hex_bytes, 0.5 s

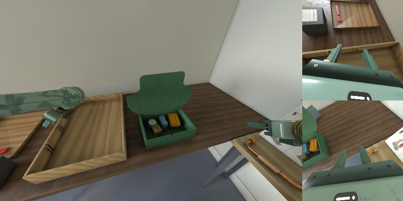R 421 314 263, 2 66 75, 100 0 -2, 39. L -465 356 333, -76 65 5, 8 2 100, 64. Base. Head 8 37. Camera 503, 0 60 80, 100 0 0

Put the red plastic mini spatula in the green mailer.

800800800800800800A469BB7B2A9C9AA8136906B2800800800800800
